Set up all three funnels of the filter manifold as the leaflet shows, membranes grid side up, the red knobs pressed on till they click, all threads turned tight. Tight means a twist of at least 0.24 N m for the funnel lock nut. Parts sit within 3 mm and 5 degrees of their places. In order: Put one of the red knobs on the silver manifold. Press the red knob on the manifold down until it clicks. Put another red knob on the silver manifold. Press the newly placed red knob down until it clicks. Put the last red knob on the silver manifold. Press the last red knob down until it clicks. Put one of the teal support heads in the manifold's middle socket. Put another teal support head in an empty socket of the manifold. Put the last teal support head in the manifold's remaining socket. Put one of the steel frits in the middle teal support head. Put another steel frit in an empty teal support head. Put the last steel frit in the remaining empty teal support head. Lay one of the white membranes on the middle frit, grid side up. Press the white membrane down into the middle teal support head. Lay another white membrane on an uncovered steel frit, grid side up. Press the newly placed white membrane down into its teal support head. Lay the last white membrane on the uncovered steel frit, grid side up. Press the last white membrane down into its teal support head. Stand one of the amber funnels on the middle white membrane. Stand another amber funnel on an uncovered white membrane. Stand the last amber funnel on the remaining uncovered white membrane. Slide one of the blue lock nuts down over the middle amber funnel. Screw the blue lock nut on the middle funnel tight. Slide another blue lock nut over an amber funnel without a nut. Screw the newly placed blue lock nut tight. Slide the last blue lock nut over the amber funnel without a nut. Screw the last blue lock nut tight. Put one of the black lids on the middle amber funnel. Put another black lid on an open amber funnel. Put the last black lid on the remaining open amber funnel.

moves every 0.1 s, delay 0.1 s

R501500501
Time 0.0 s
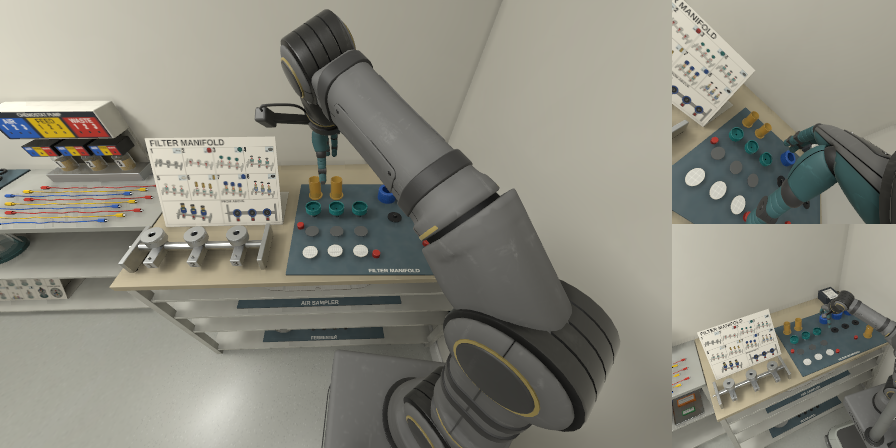C547 R497560347500600500511500599081t513490603i518589604m503590605e539548263

R501498501
R501493500e500493500
R501485500e500486500
R501477500e500478500
R501470501e499475502
R501467501e498473503
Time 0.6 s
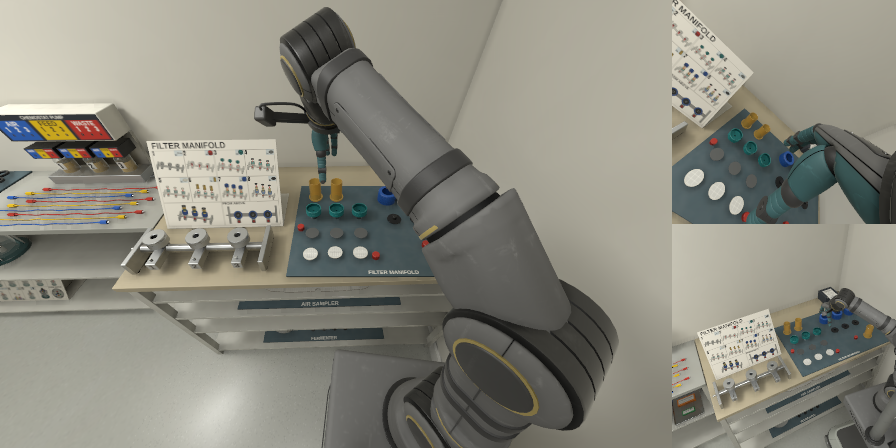C547 R497560346500600500511500599081t513490603i518589604m503590605e539547264

R501469501e499472502
R501470500e499472501
R501473500e500472499
R501473500e500472499
R501472501e500472500
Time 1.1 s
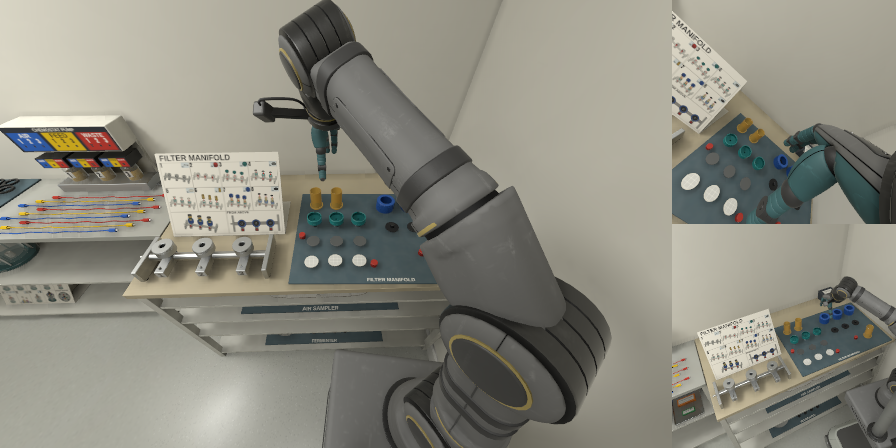C547 R497559346500600500511500599081t513490603i518589604m503590605e538547264

R502472501e500472500
R501471501e500472501
R501473501e501472500
R501472501e500472500
R501473501e500472499
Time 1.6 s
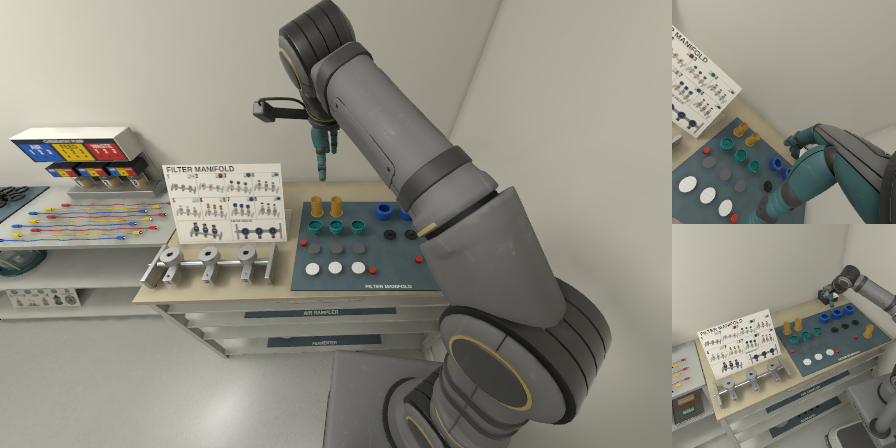C547 R497559347500600500511500599081t513490603i518589604m503590605e538547264

R501475500e501472497
R501482500e502475497
hold
hold
hold
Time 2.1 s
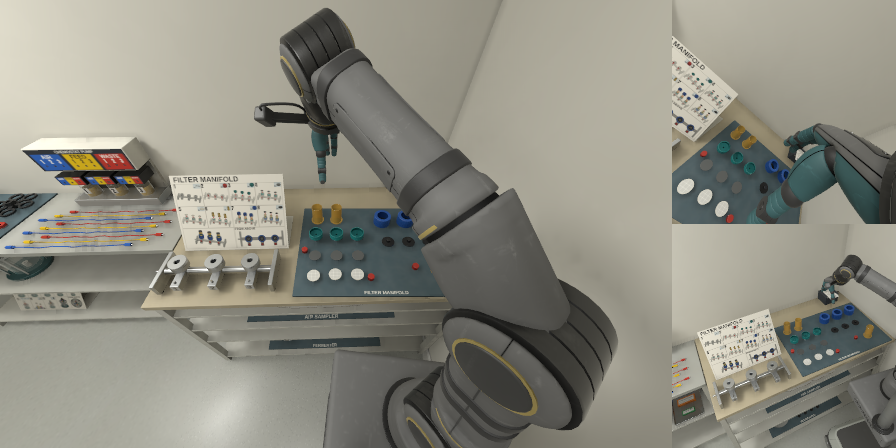C547 R497561347500600500511500599081t513490603i518589604m503590605e539548263

hold
B500501500
B503508502
B506519506
B511533510
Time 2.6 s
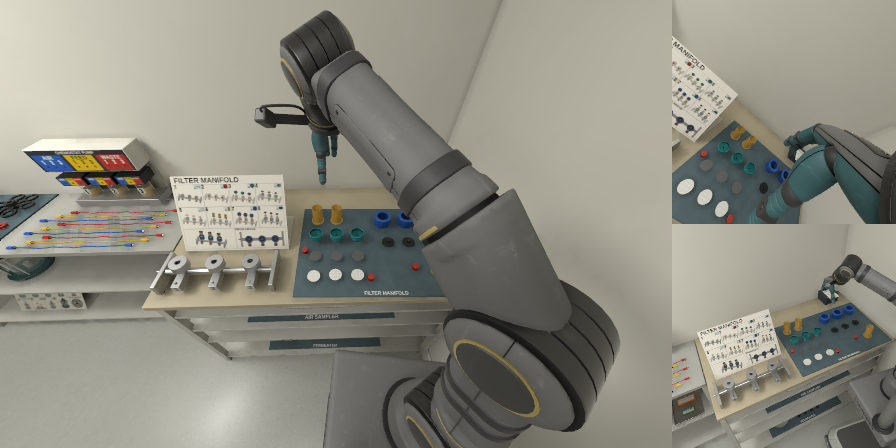C546 R497560347500600500511500599081t513490603i518589604m503590605e536548265

B514545513
R498500502 B517555516
B519560518
B520563518
B520562518
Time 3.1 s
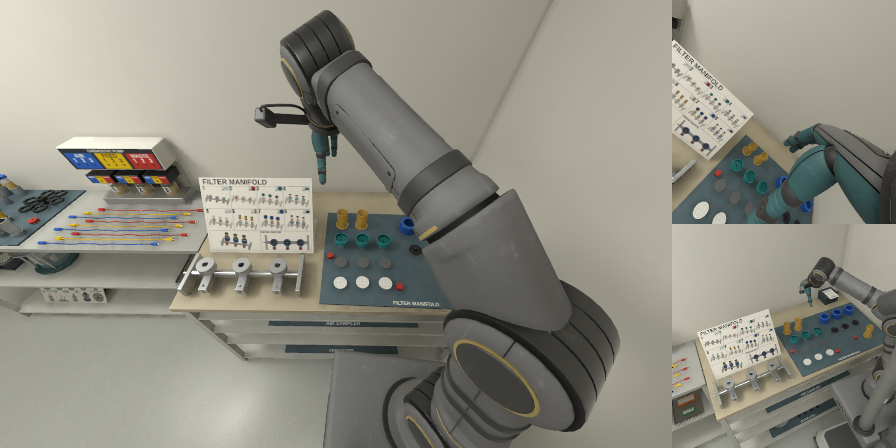C547 R497560347500600500511500599081t513490603i518589604m503590605e536548265

B518558517
B516551515
B513541512
B510529509
B505515505
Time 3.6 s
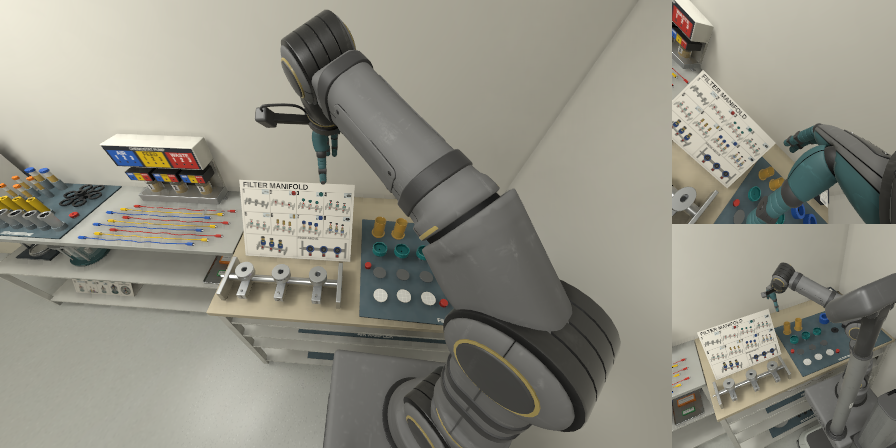C547 R498561347500600500511500599081t513490603i518589604m503590605e540548263

hold
hold
hold
hold
hold
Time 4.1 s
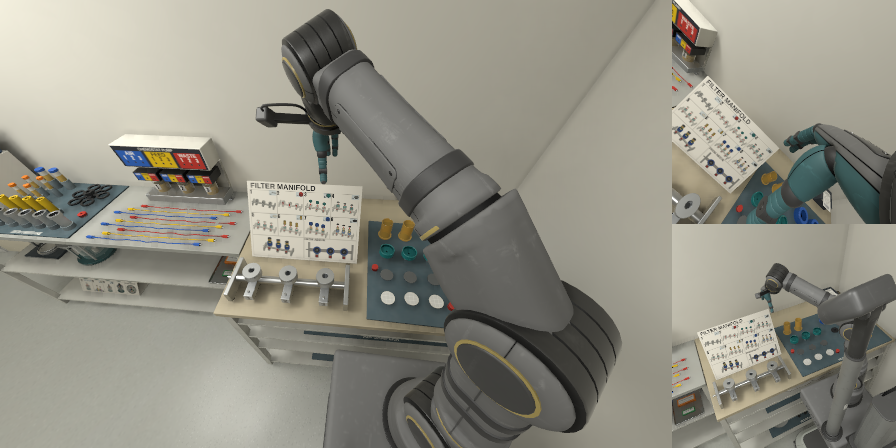C547 R497560347500600500511500599081t513490603i518589604m503590605e539548263

hold
R502501501500499500500
R505509502500495500500t500506501i500494501m500494500
R509520504500490500500t500511501i500489501m500488500
R514532505500484500500t500512501i500488501m500488500
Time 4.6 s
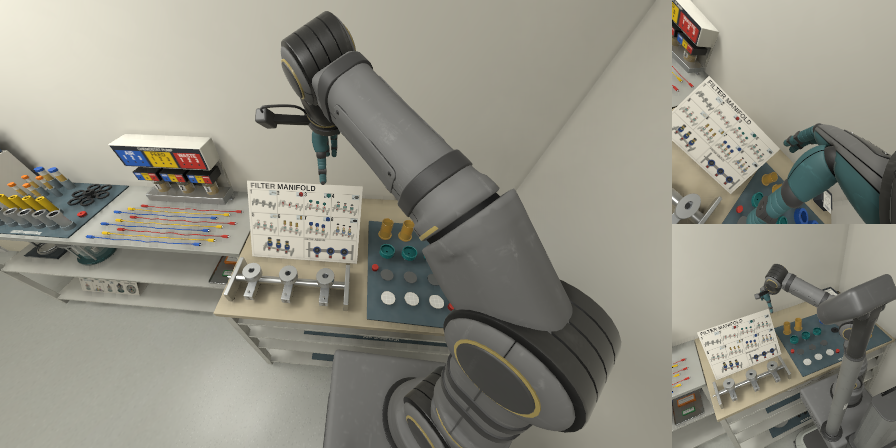C547 R498562347500600500508500600080t513493604i518585605m503586605e540548262

R517541507500480500500t500512500i500489500m500488500
R519545508500478501500t500511500i500489500m500488500
R519547508500477501500t500512500i500490500m500488500
R519547509500477501500t500504500i500499500m500499500
R519548509500476500500t501517498i500491499m500495499
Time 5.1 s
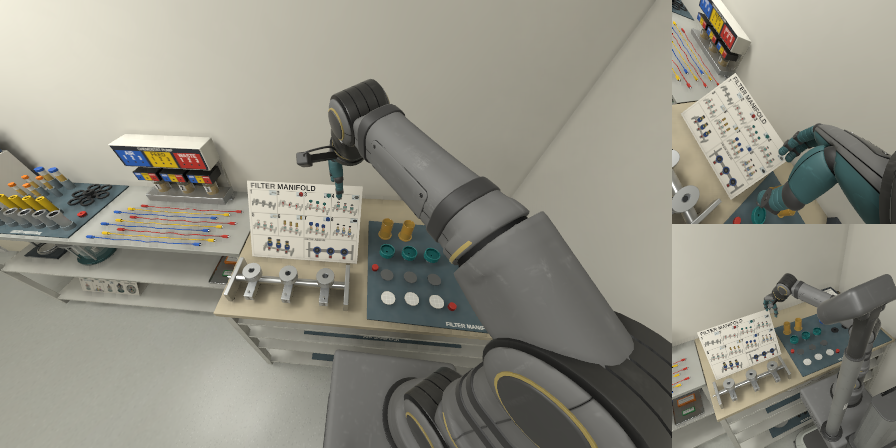C547 R504579350500600500479500598043t513511605i518567606m503567605e545547255

R520548509500476500500t500502500i500496500m500497500
R520548509500476500500t500508499i500493499m500495499
R519548508500476500500t500496500i500501500m500499500
R519547508500476500500t500497500
R519547508500476500500
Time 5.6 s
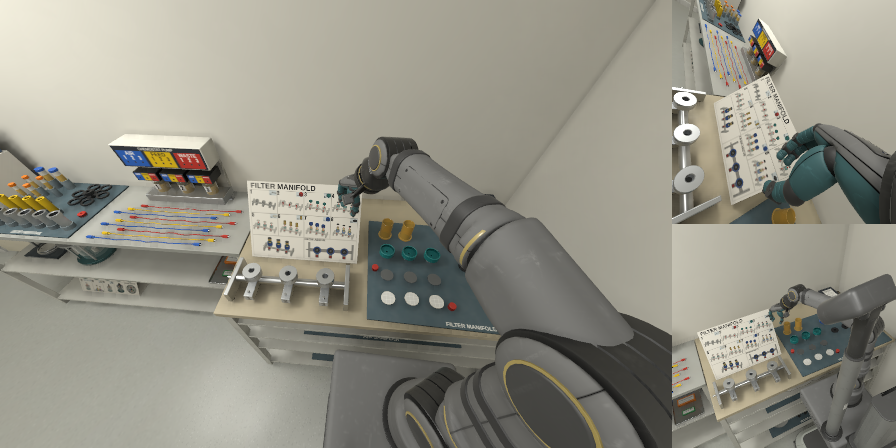C547 R512601353500600500445500584034t513517604i518563605m503564605e546547257

R519547509501476500500
R519548509501476500500
R519548509501476500500
R519548509500476500500
R519548508500476500500
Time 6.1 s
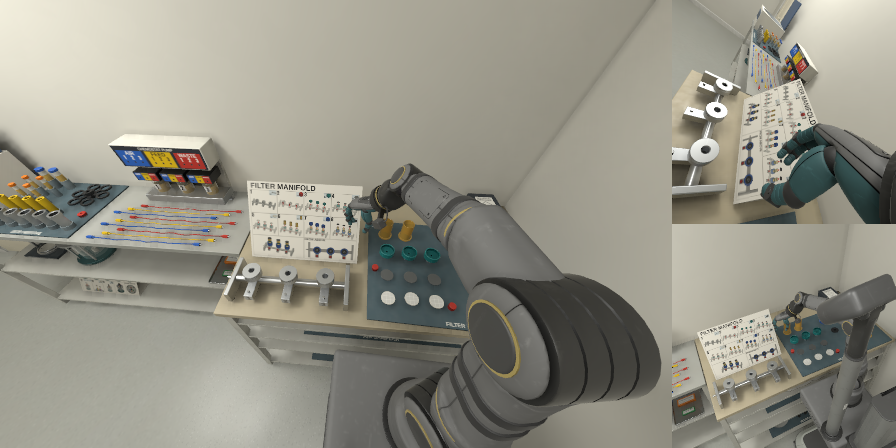C547 R518618356500600500423500563036t513515604i518564605m503564605e542549269

R519548508500476500500
R519547508500476500500
R519548508500476500500
R518548508501476500500
R518548508501476501500e500528545
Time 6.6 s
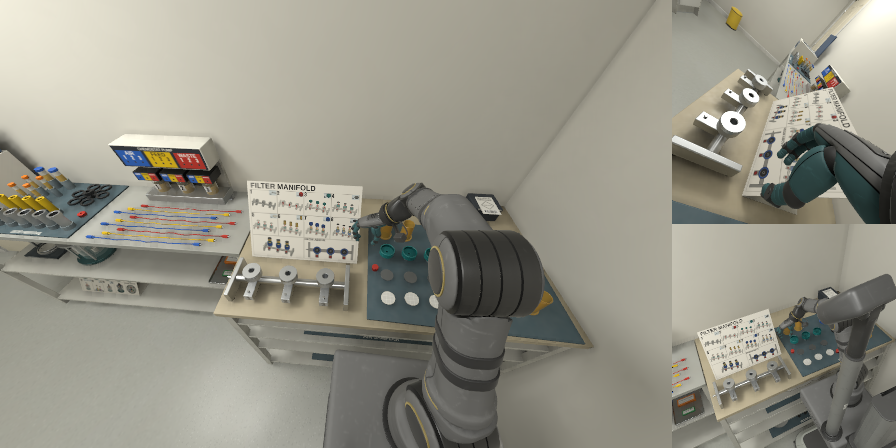C547 R526638359500600499406500534036t513515604i518564605m503564605e541556287

R518547508500476501500
R519547508500476500500
R519548508500476500500
R519548508500476500500
R518547508500477500500
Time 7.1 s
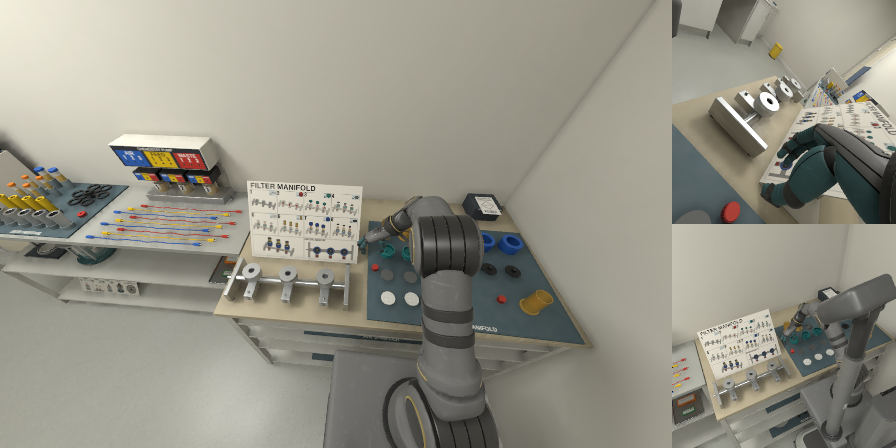C547 R534660363500600500400500497036t513515604i518564605m503564605e542570304

R516541506500480500500
R513533505501484500500
R508521503501490500500
hold
R502503501500498500500
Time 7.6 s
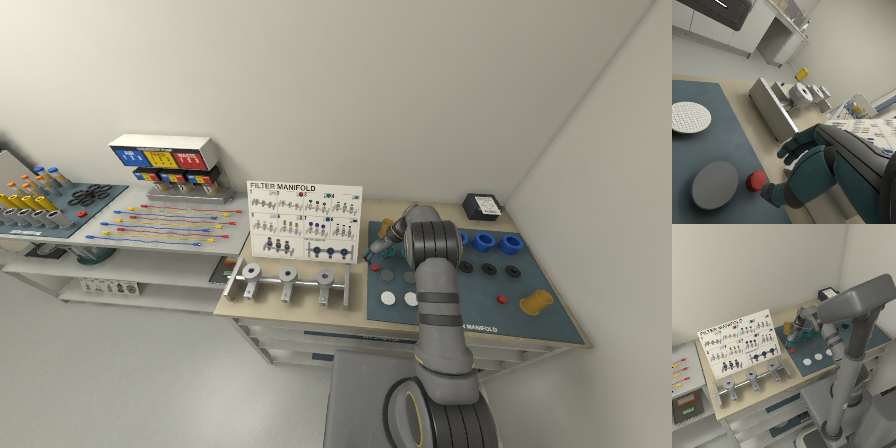C547 R539673365500600500403500476036t513515604i518564605m503564605e545582312

hold
hold
hold
hold
hold
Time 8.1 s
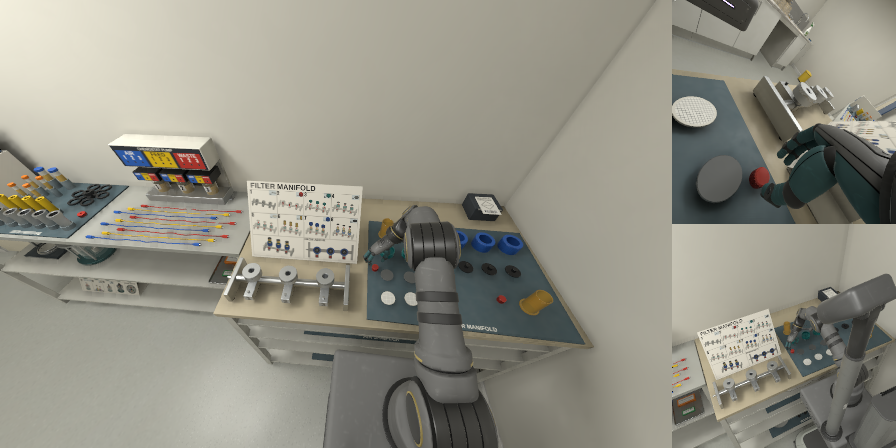C547 R539673365500600500403500475036t513515604i518564605m503564605e546583313

hold
hold
hold
hold
hold
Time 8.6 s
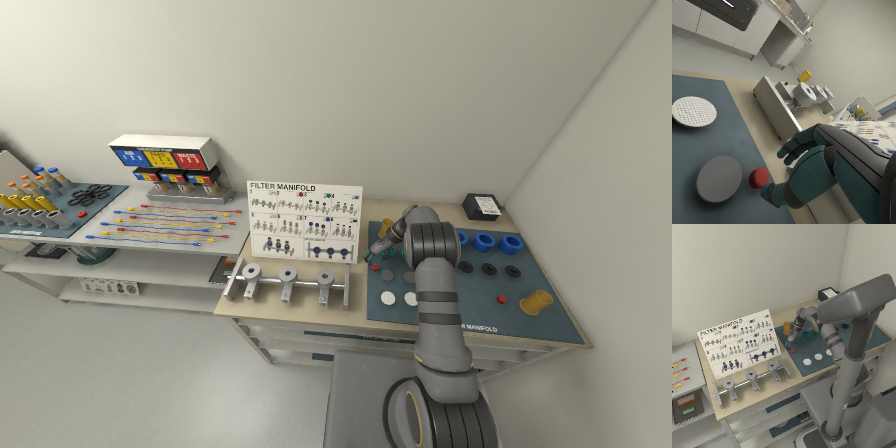C547 R539673365500600500403500475036t513515604i518564605m503564605e546583313

R501508499
R501516498
R501523498
R501523499
R501516500
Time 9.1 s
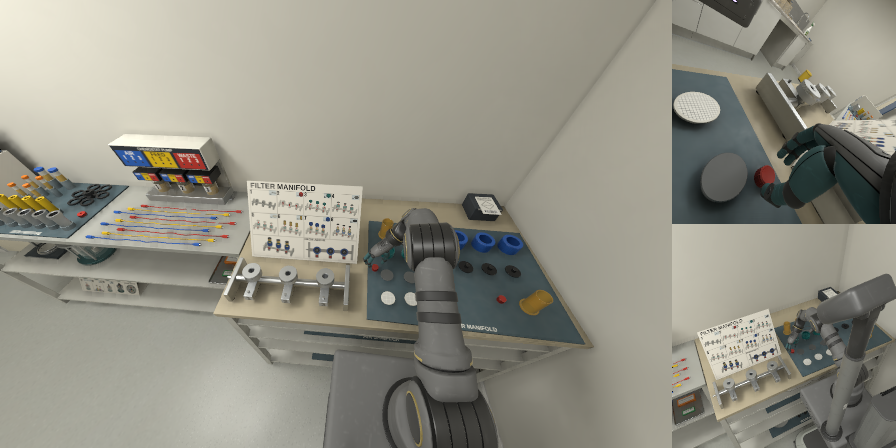C547 R539678365500600500403500475036t513515604i518564605m503564605e546586314

R501508500
hold
hold
hold
R500500500t500505500i500495500m500495500
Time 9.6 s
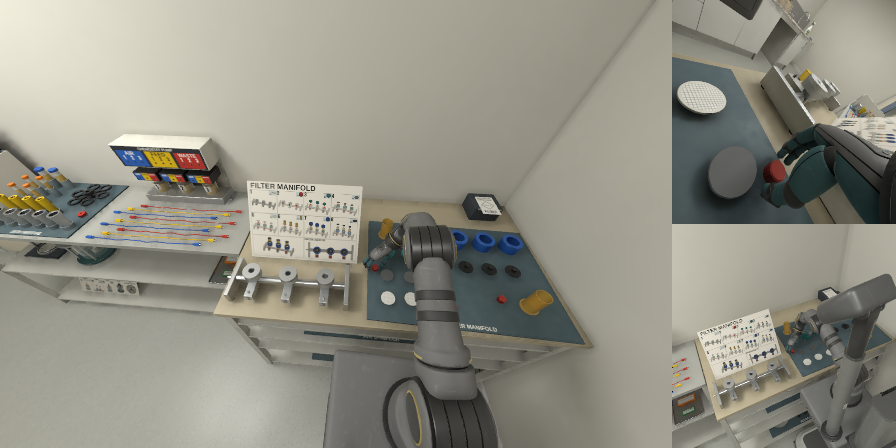C547 R539681365500600500403500475036t513515604i518564605m503564605e546587315

Rt500511500i500489500m500489500
Rt500503500i500498500m500499500
Rt500506499i500496499m500499500
Rt500502500i500496500m500496500
Rt500503500m500495500
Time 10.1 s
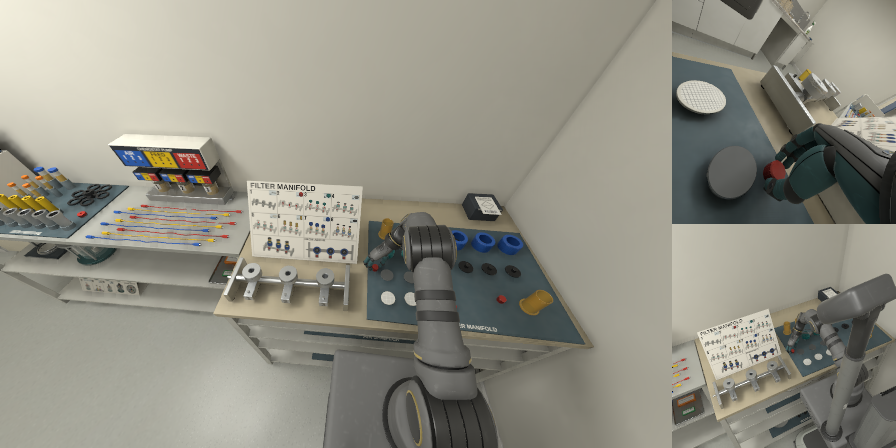C547 R539681365500600500403500475021t513523604i518556605m503558605e546587315

Rt500497500i500502500m500495500
Rt500502499i500499499m500501499
Rt500506499i500497499
Rt500504500i500497500m500501500
R501494499
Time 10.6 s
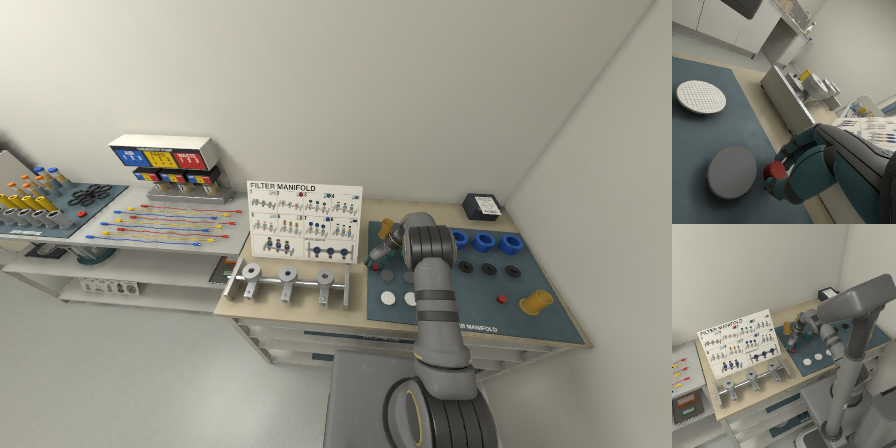C547 R539681365500600500403500475019t513524604i518556605m503556604e546587315

R500483499i500497499m500499500e495489495
R497467498t501503499i500496499m500498500e492479490
R491451496500501500500t501504499
R481442492500503500500
R469443487500505500500
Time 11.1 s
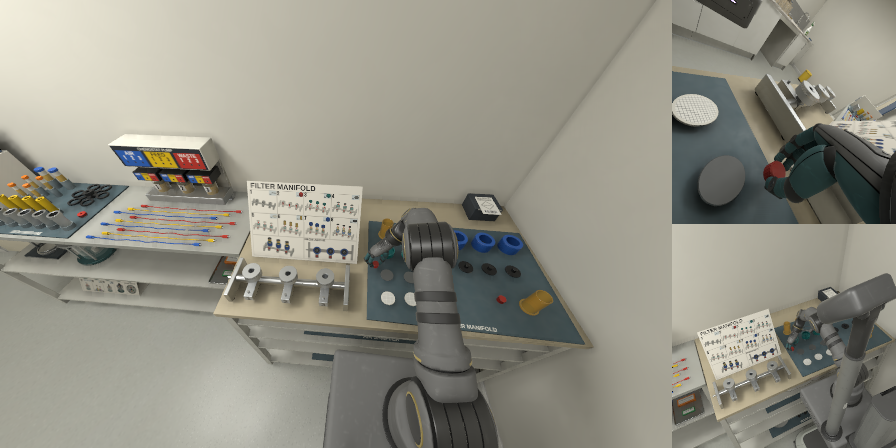C547 R537668364500600500403500476019t513524604i518555605m503555605e544578310

R456453481500507500500
R445466477500508500500t501505499i499496499
R438479474500509500500t501506499
R435488473499509500500i499495499
R434494472499509500500t500507499m500498500e480482472
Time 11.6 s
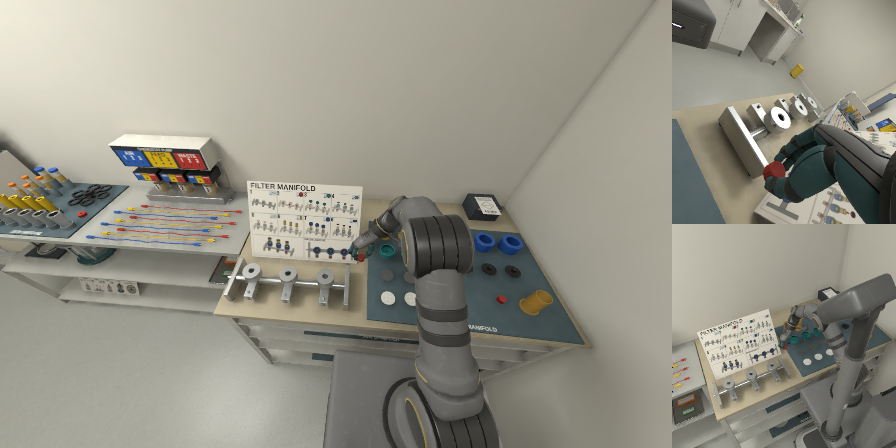C547 R518654356500600501401500486018t513524604i518555605m503555605e536563297

R434497472500509501500m500498499e481485474
R434497472500510501500
R434497472500510501500t501505498m500499499
R434497473500510500500t501504499i500496499
R434498473500510500500
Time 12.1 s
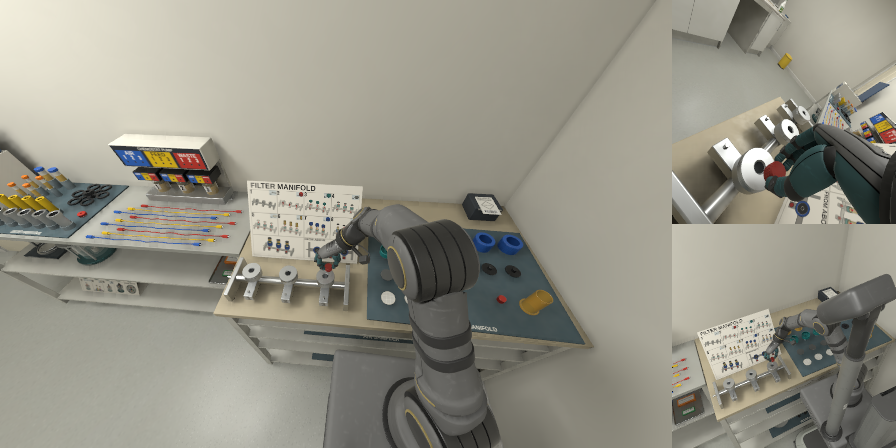C547 R490653345500600500400500500018t513524604i517555605m503554605e529558287

R434501473500510500500
R436506473500509501500t500505499
R445512477500508501500
R461518484500506501500
R478518491t500506499i500495499
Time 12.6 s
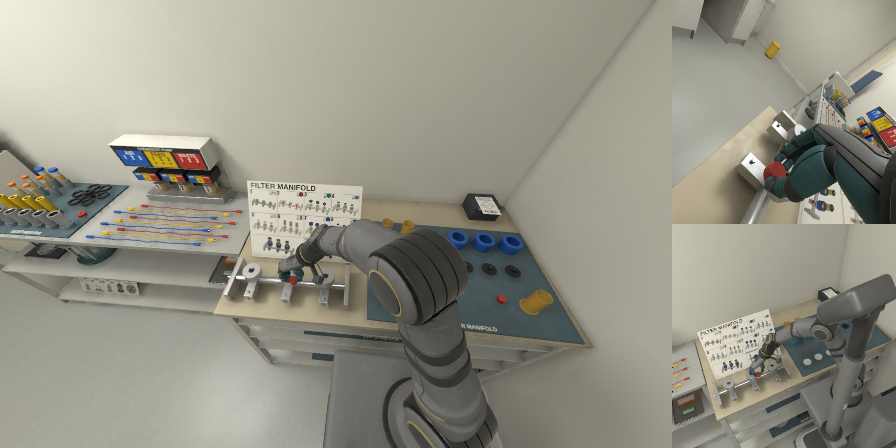C547 R465655334500600500401500513018t513524604i518555605m503554605e523558283

R491513496
Rt501505499i500496499m500499500
hold
hold
R501499500
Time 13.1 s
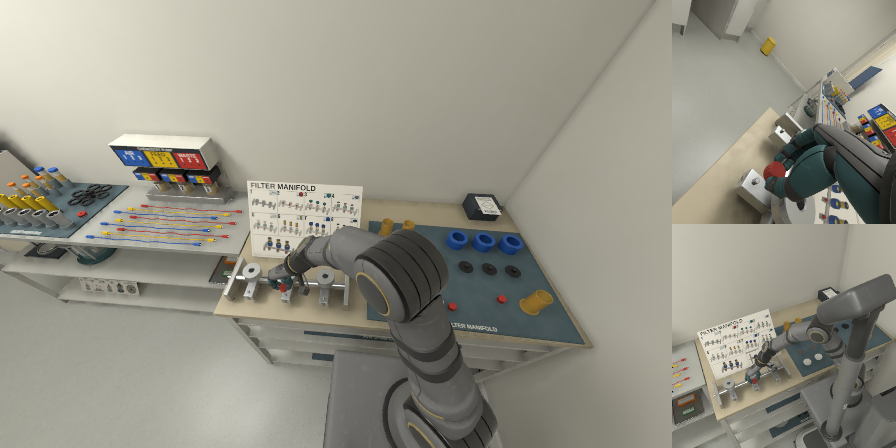C547 R461659332500600500401500515018t513524605i518555606m503554605e521560285

hold
hold
hold
hold
hold
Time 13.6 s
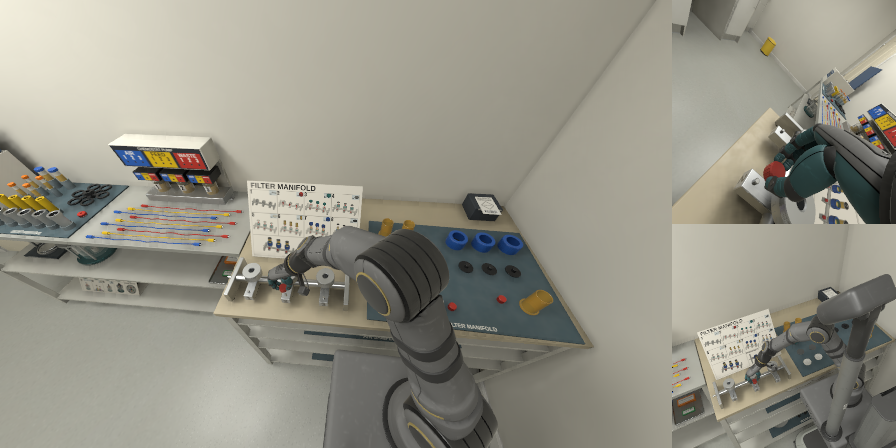C547 R461659332500600500401500515018t513524605i518555606m503554605e521560285

hold
hold
hold
R502507501
R502514501499500500500e494506506
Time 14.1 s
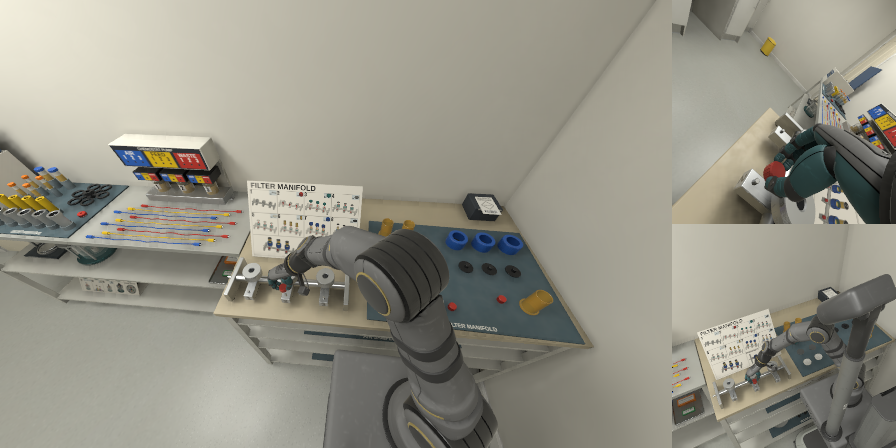C547 R461660332500600500401500515018t513524605i518555606m503554605e521560285

R502519501
R501519501
R501517501
R501515500
R501512500
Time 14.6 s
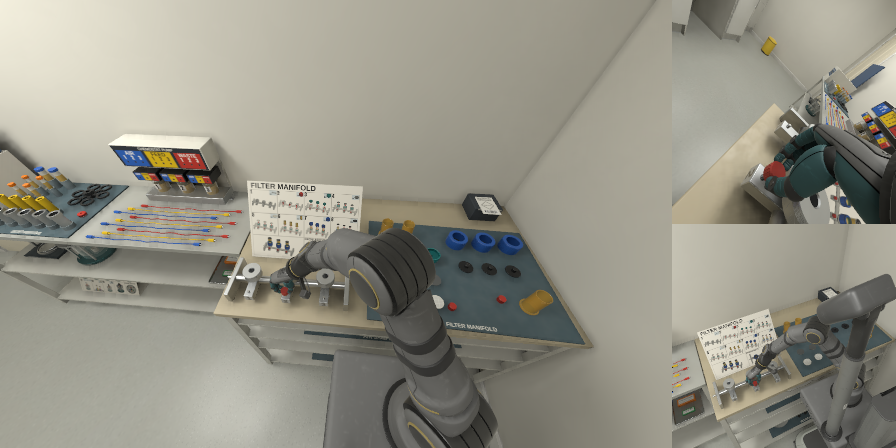C547 R461667333500600499401500515018t513524605i518555606m503554605e519563289

R501511500
R501507501
hold
hold
Rt500506498
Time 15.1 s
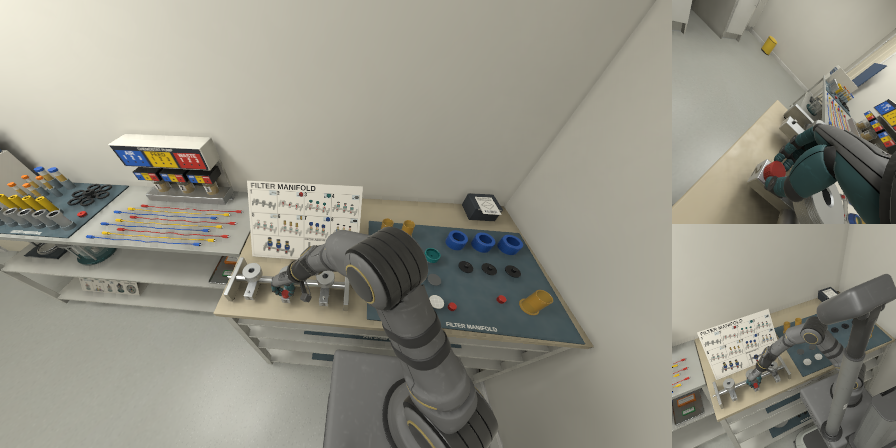C547 R461670333500600499401500515018t513524605i518554605m503554605e518565290

Rt500507498i500495499
hold
Rt500504499i500497499
Rt500499500i499500500m500499500
R501499500i500501500m500501500
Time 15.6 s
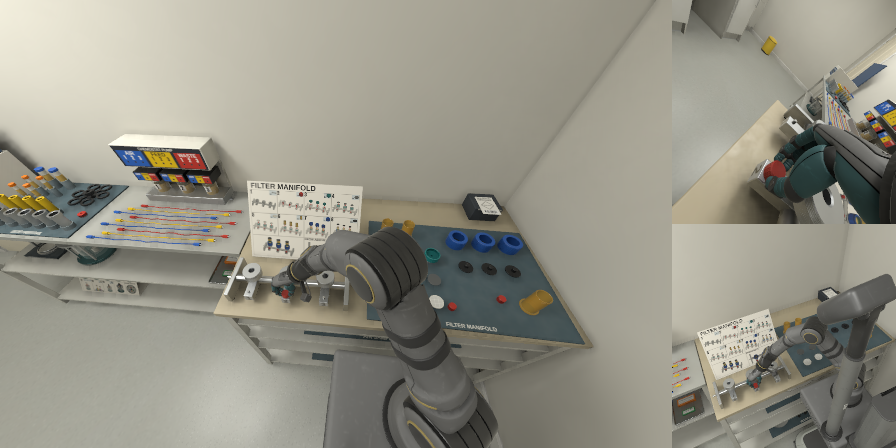C547 R461670333500600499401500515019t513523604i518555605m503554605e518565290

Rt500498500i500502500m500502500
Rt500498500i500502500m500503500
Rt500497500i500503500m500504500
Rt500494500i500507500m500507500
hold
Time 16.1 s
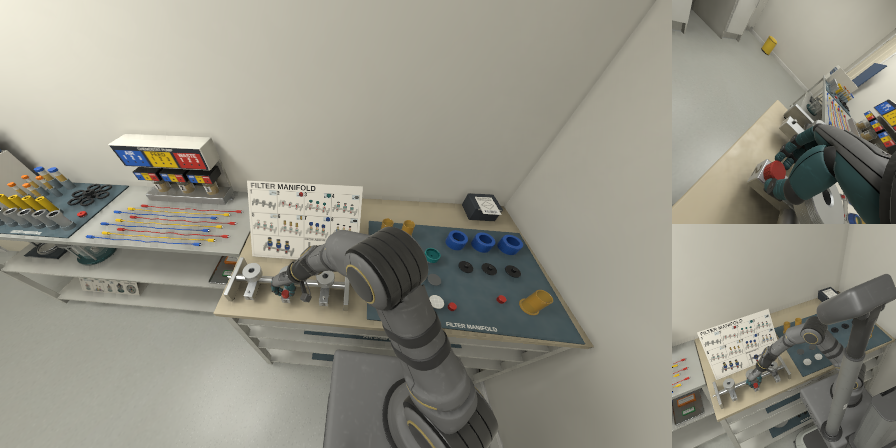C547 R461670333500600499401500515028t513519604i518559606m503559605e518565290

hold
hold
hold
hold
hold
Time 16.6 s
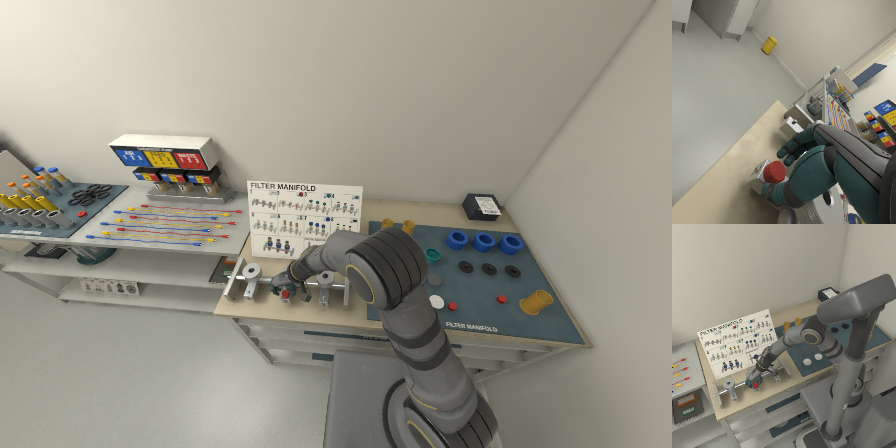C547 R461670333500600499401500515035t512516604i518563606m503563605e518565290

hold
R500495500
R499488501
R494485502
R485488503501500500500
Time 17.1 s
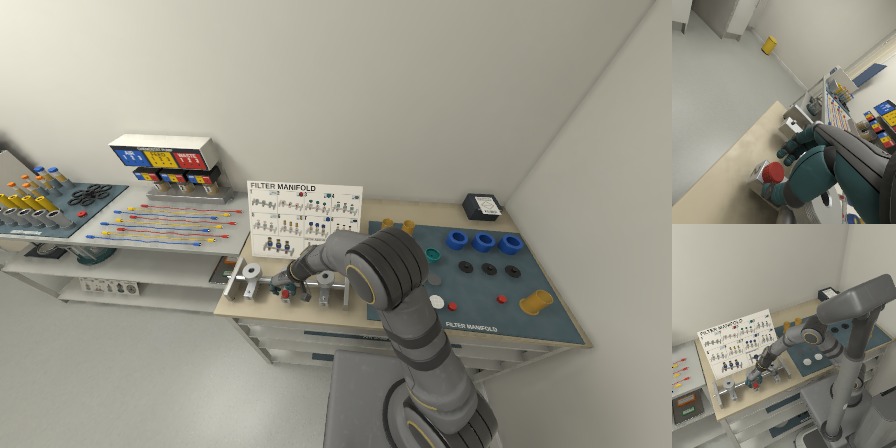C547 R460667333500600499401500515035t512516604i518564606m503563605e519564289

R481495504
R483503503
R490507503
R496510501
R499511500
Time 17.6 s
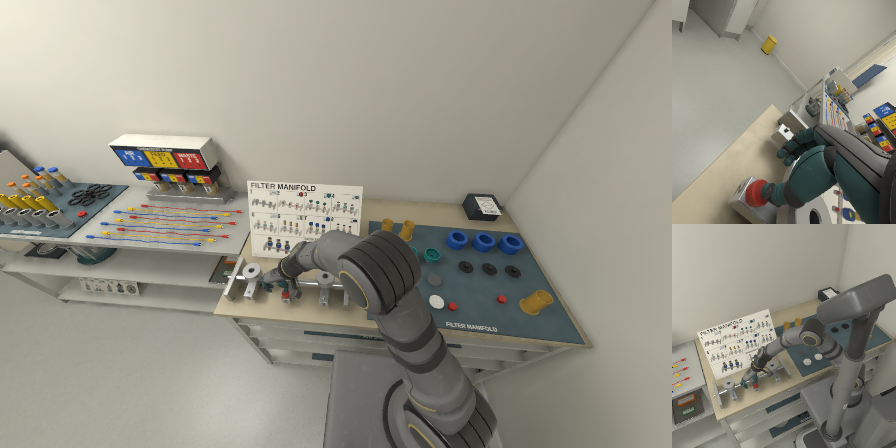C547 R454667334500600500401500515036t513515604i518564606m503563605e516566289

R500515500
R500517500
hold
Rt500502501
hold
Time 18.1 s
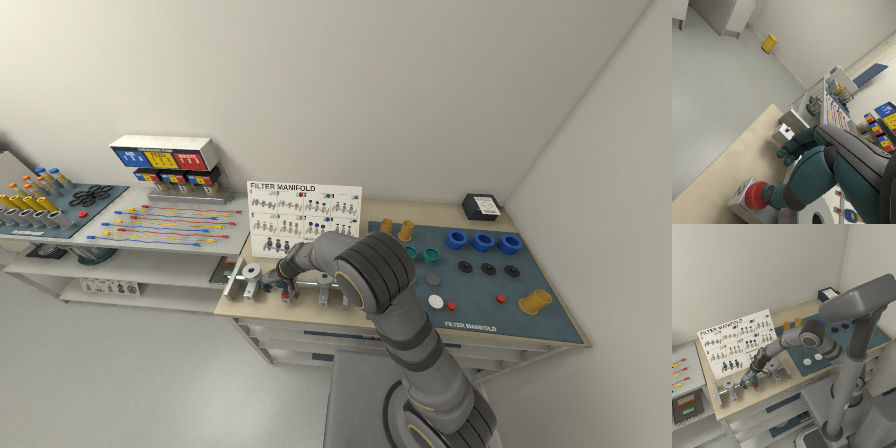C546 R453668335501600500401501515036t512514603i518564606m503563605e514567290

Rt501502502
Rt501503502
R501514501t501502502m500501500
R501508500
R499501502500500500500
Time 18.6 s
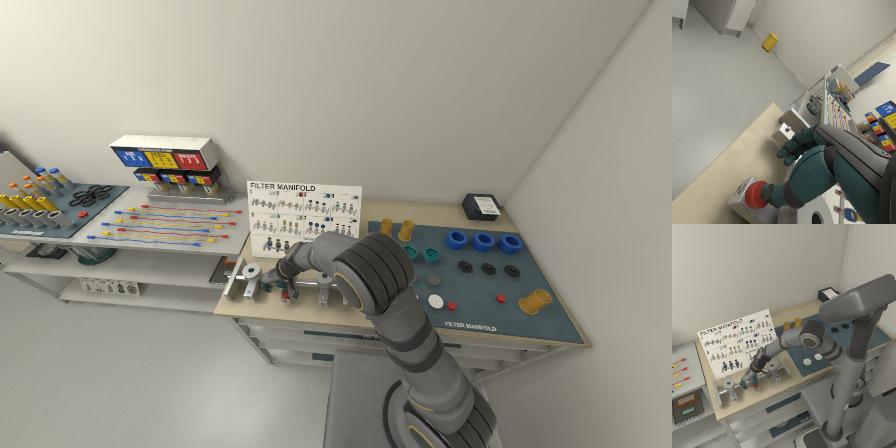C546 R454668335502600500401502515035t513516605i518564606m503564605e514566290

hold
hold
Rt500501500
Rt499502499
hold
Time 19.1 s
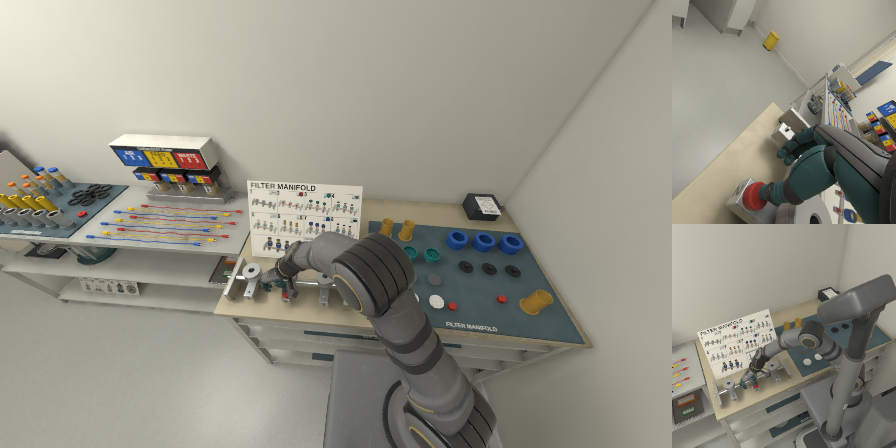C547 R454667334503600500401503515037t514514606i518564606m503564605e514566289

R501501500
R502497501t499503499
R504487502500501501500
R511475505500503501500
R525467513500508501500t500499500
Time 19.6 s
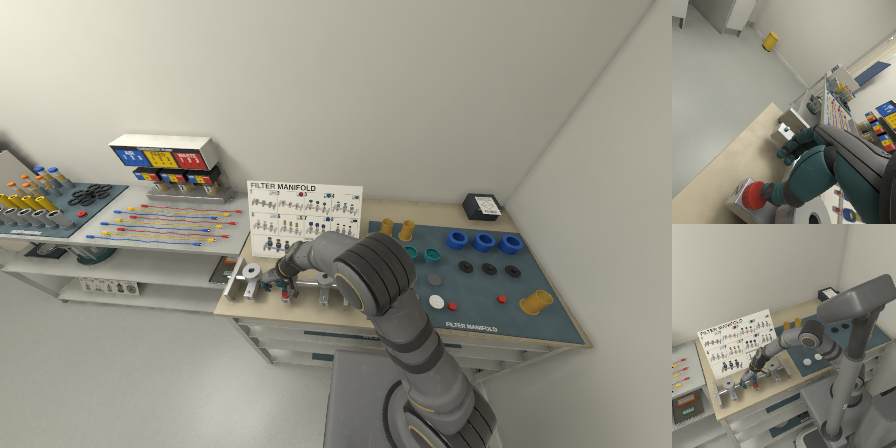C547 R454666335502600500401502516035t513516604i518564606m503564605e516564287

R540467521500513500500
R552475529499517500500
R559483532499519500500
R562492534499521500500
R564497533500521500500
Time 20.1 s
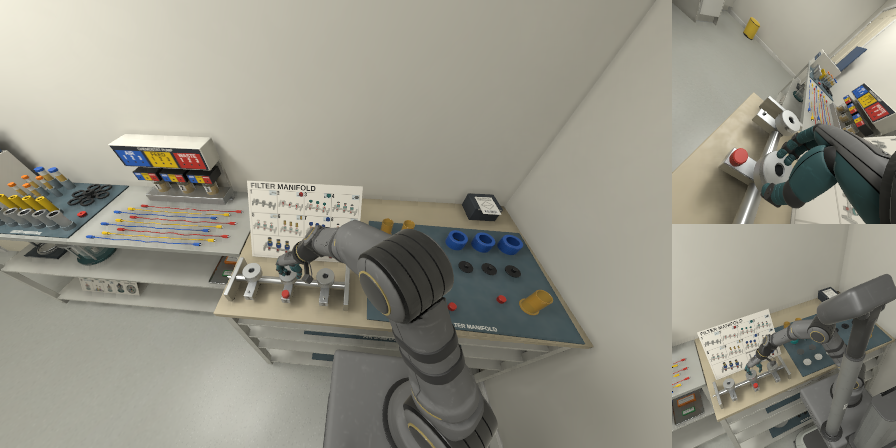C547 R471655344502600499406502535036t513515604i518564606m503564605e525558284

R565500531500522500500e515496502
R567500528500521501500e514496501
R568501524500522501500e515496501
R570501519500522500500
R571501514500522500500
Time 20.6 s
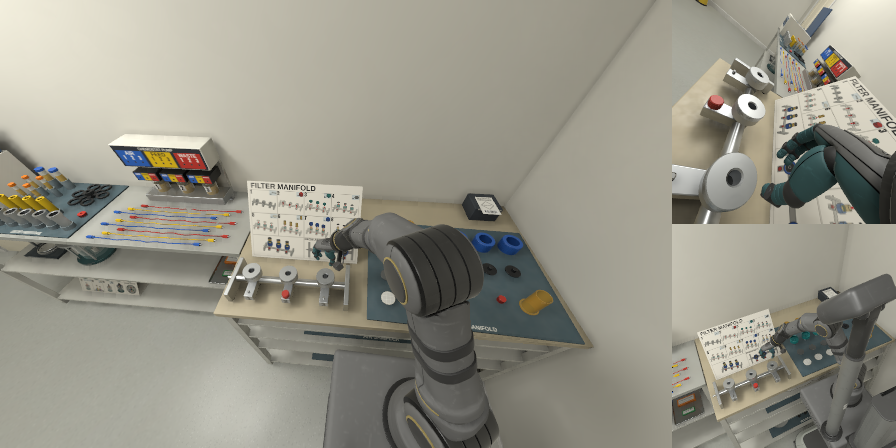C547 R501655357500600499423501564036t513515604i518564606m503564605e531556285

R571501509500522500500
R572501503500522500500
R572500498500521500500
R572500492500520500500
R570501487500520500500
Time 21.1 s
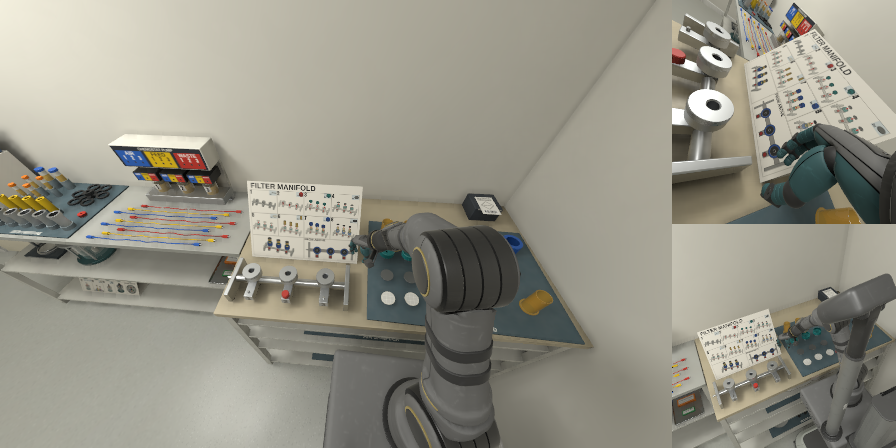C547 R527655358499600499444501583036t513515604i518564606m503564605e539554283

R569501482500519500500
R568501478500519500500
R567501474500518500500
R565501471500518500500
R564502469499517500500
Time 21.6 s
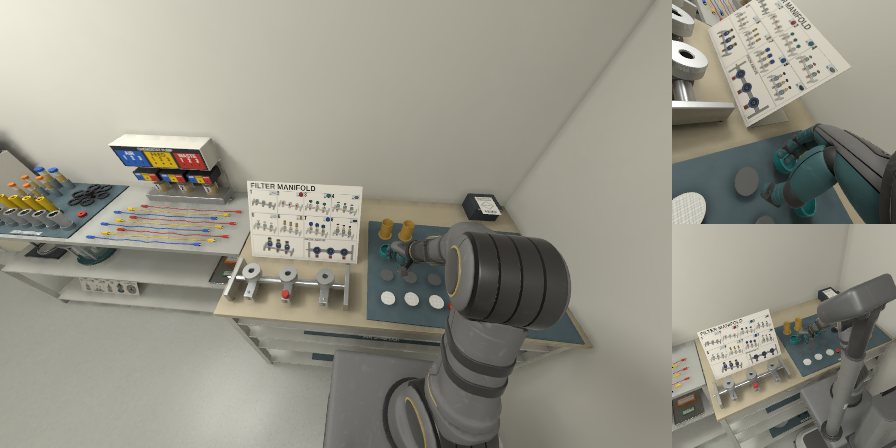C547 R555656351499600500468500595036t513515604i518564606m503564605e546551278

R564503468499517500500
R564505467499516500500e510500498
R563509467500516500500e510503505
R561514468500516499500
R558522470500516499500
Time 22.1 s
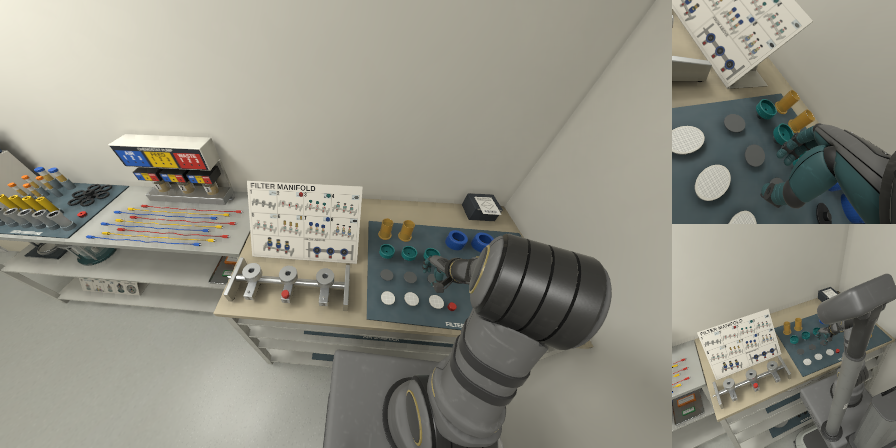C547 R583658336498600500493500600036t513515604i518564606m503564605e551552277

R551533474500514499500
R541540479500511500500
R526541487
R513533493
R504520498500501499500
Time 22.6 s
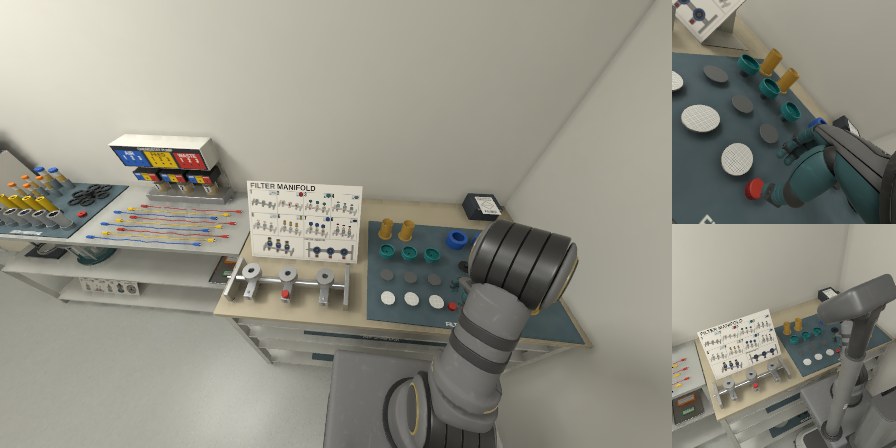C547 R598671328498600500507500600036t513515604i518564606m503564605e559560291

R501509500
hold
hold
hold
hold
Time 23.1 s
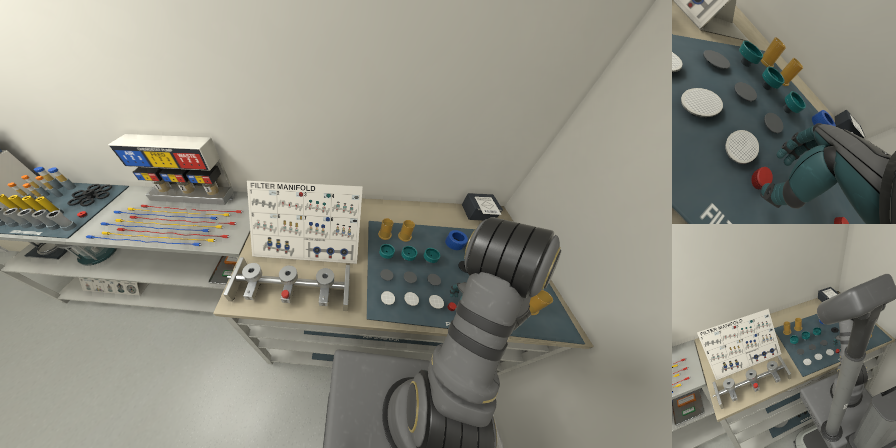C547 R599675328499600500507500600036t513515604i518564606m503564605e560562293

hold
hold
hold
R499500500
hold
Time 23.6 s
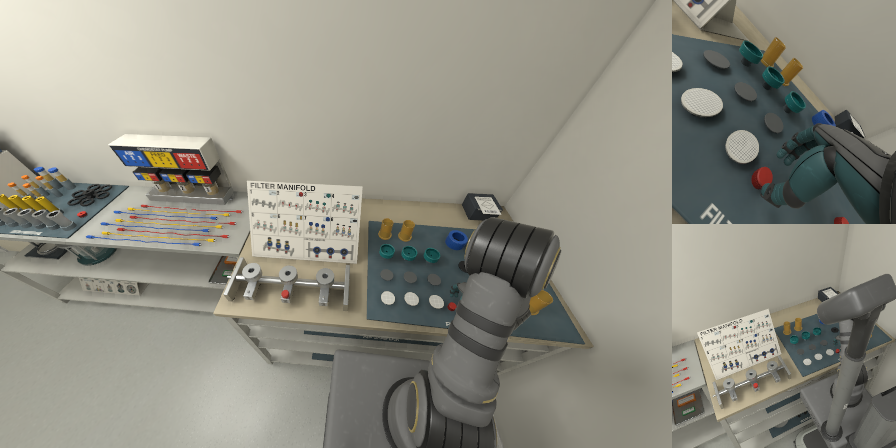C547 R599675328499600500507500600036t513515604i518564606m503564605e560562293

hold
hold
R500507500
R499513500
R499518499
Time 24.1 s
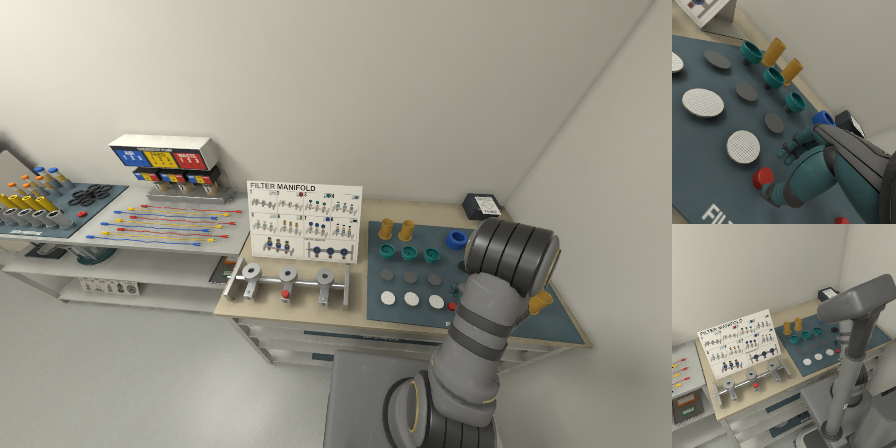C547 R598676328499600500507500600036t513515604i518564606m503564605e560563294

R499518499
R500513499
hold
hold
hold
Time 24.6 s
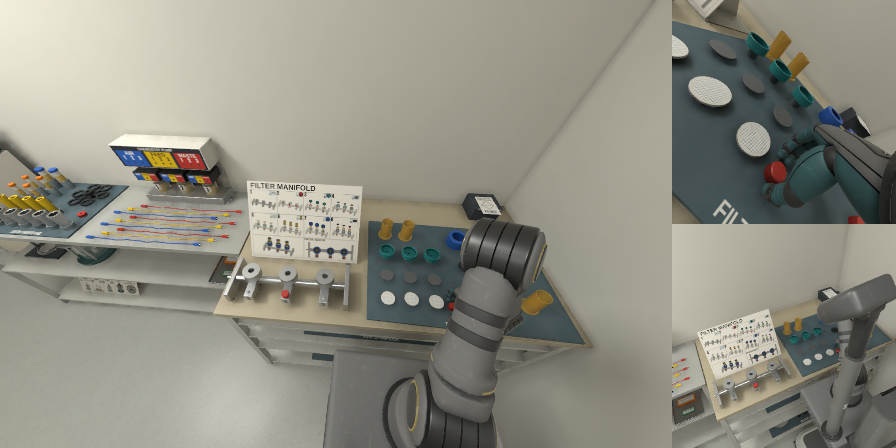C547 R598681328499600500507500600036t513515604i518564606m503564605e562566298

hold
Rt500505500i500494500m500495500
Rt500511500i500489500m500489500
Rt500503500i500497500m500499500
Rt500507499i499495499m500498500
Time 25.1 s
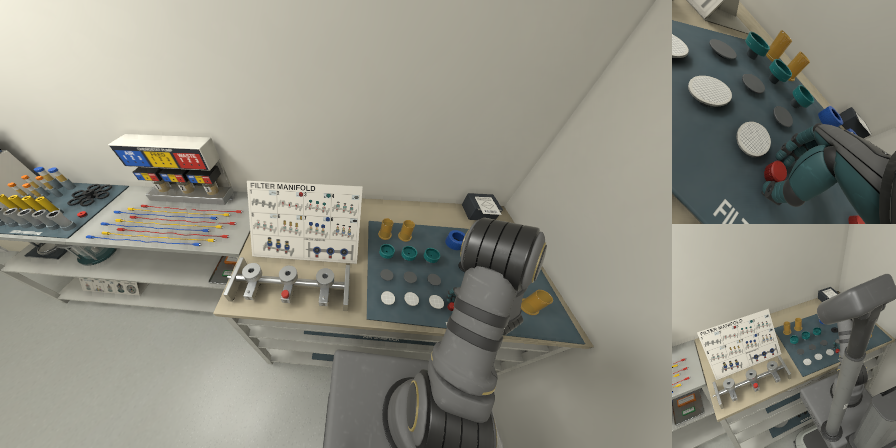C547 R598681328499600500507500600022t513522605i518556606m503557605e562566298

Rt500503500m500496500
Ri500496500m500495500
Rt500499500i500499500m501500500
Rt500504499i500497499m500501499
Rt501507498i500496499m500500499
